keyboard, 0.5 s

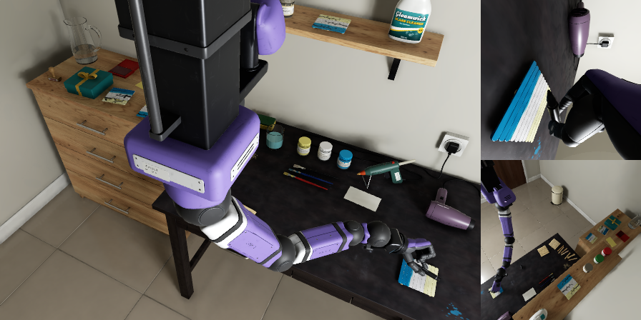R 601 1089 651, 52 65 -55, 72 0 69, 1, tips 14 27 122, 17 54 120, 7 34 77, -8 30 70, -17 31 62. Base. Camera 1143, 1 69 72, 100 -1 0

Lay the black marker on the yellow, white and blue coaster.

> d2 f26 w4 x1
